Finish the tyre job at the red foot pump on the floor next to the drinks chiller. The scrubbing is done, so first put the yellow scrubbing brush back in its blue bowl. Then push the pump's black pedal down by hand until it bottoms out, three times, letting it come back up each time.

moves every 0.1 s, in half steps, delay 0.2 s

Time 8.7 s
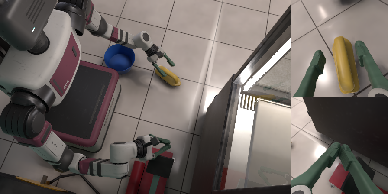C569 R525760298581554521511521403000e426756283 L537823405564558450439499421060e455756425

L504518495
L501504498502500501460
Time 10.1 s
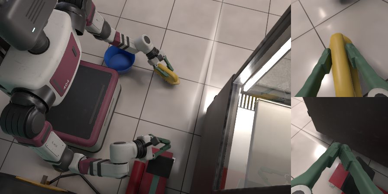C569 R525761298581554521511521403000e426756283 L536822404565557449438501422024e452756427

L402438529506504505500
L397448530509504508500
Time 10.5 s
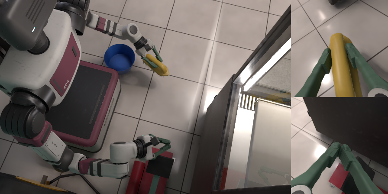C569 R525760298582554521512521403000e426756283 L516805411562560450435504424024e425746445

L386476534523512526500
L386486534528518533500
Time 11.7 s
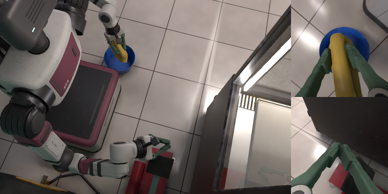C569 R525760298582554521511521403000e426756283 L474800424522593472421500439024e418718467

L500536500
L501558498
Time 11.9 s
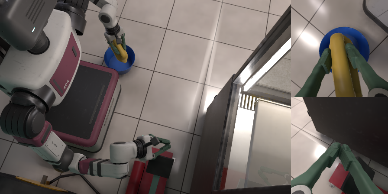C569 R525760298582554521511521403000e426756283 L474800424522594472421500439024e418718467

L500572500
L498566499
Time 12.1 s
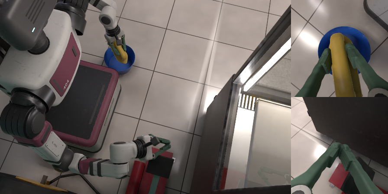C569 R525760298581554521511521403000e426756283 L474804424522594472421500439024e416722464

L498552499
L500538500
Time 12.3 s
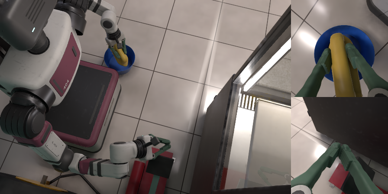C569 R525760298581554521511521403000e426756283 L474812424522593472421500439024e414730458

L500526500500500500523
L499512502
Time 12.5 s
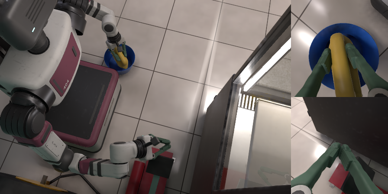C569 R525760298581554521512521403000e426756283 L473818423522593472421500439024e414734454

hold
hold
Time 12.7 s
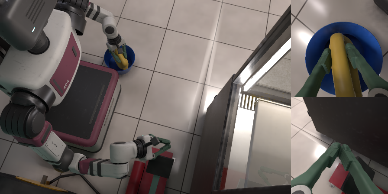C569 R525760298582554521512521403000e426756283 L474821423522593471421500439024e414736452

L500502500
hold
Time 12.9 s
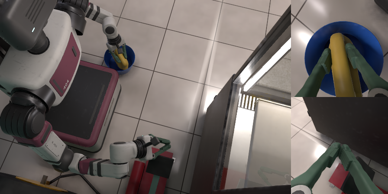C569 R525760298582554521511521403000e426756283 L474821424522593471421500439025e414736452

hold
hold
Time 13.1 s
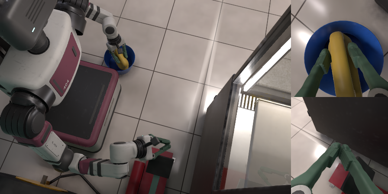C569 R525761298582554521511521403000e426756283 L474822424522593472421500439038e414736452

hold
hold
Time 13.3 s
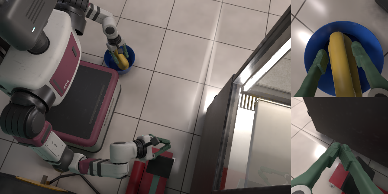C569 R525761298582554521511521403000e426756283 L474822424522593472421500439048e414737452

R497504485493504502500 L497480503
R494512467483508502500 L495456506
R489524443472514500500 L497426507498500499500
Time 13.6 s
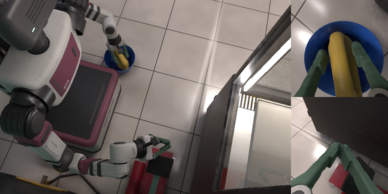C569 R525761297581554520511520403000e426756283 L474821424522593472421500439048e414736452

R486536425467518499500 L498402506494502498500
R480556430479508504500 L497390503490504500500
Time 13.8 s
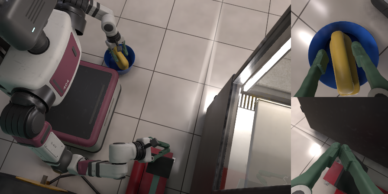C569 R524762292582556513507512401000e425756282 L473815424522593472421500439048e414733455

R474570446492496509500 L499392502492506501500
R479560465498492512500 L500416497494504501500
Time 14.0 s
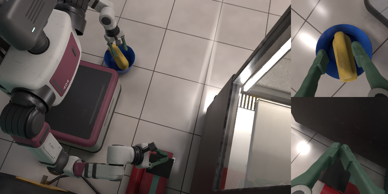C569 R523767284582557501501500400000e422756280 L473803425522593469420499440048e414724462

R488540480502494510500 L500446497496502502500
R495520491 L501474498
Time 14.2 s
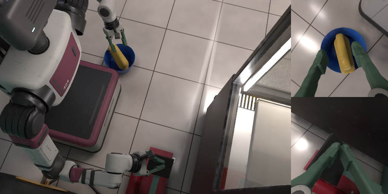C569 R520775279579561503504499400000e418755277 L472792425521592466419497442048e419710471

hold
L500500500
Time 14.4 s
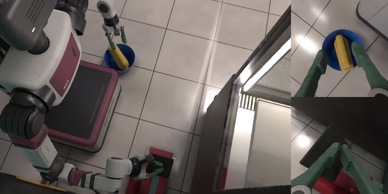C569 R519779277578563505506500400000e417755275 L472787425519592465419495442048e424702475

hold
R499502502
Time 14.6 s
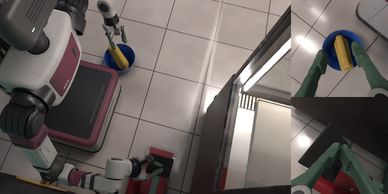C569 R519779277578563505506500400000e417755274 L472787425520592465419495442048e426700475

R501510511500498503500
R505524522
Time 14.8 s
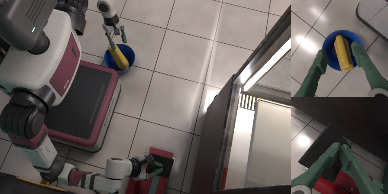C569 R519779277577563505506500400000e417755275 L472787425520592465419495442048e425700475

R508546535499500504500
R511564544499500507500
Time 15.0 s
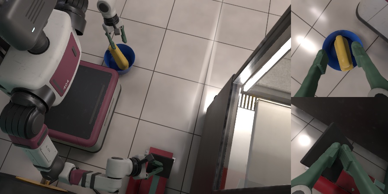C569 R519781279577564506507500400000e417755276 L472787425520592465419495442048e425700475

R510582549501500511500
R508592547500500513500
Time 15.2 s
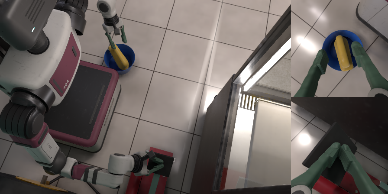C569 R521788284575566505506500400000e419758284 L472787425520592465419495442048e425700475

R506600543500500513500 L500500500500502500500
R503602538500500513500
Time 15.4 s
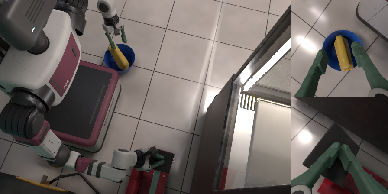C569 R522797289573568504506500400000e422759290 L472787425520592465419495442048e425700475

R499596530501498511500
R496588525503498512500
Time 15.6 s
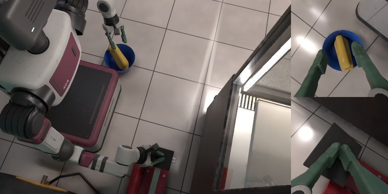C569 R523805292571570504506499400000e423759292 L472787425520592465418495443048e425700475

R493574518503500512500
R492562514502500510500
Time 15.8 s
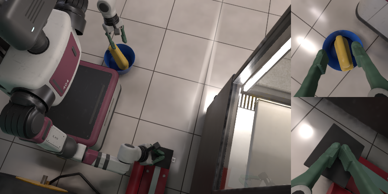C569 R524816294569572504506499400000e428759295 L472787425520591465418496443048e425700475

R491550511502498510500
R491542511
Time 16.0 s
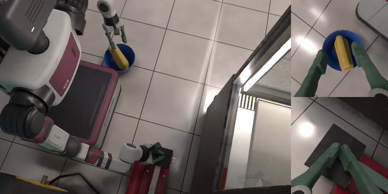C569 R524820295568573503506499400000e430758295 L472787425520591465418496443048e425700475

R490536510502500507500
R490530510
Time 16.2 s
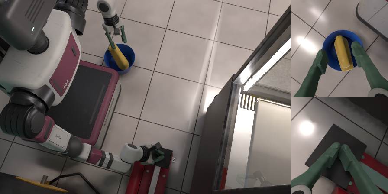C569 R524824295567574504507499400000e433757295 L472787425520591465418496443048e425700475

R488530508
R488532508504500508500
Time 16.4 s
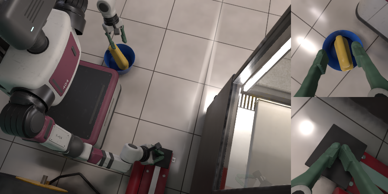C569 R524824295567574503506499400000e433757295 L472787425520591465418496443048e425700475

hold
hold
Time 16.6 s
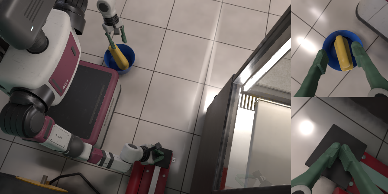C569 R524824295567574503506499400000e433757295 L472787425520591465418496443048e425701475

R489512507502500504500
R489488507503500503500
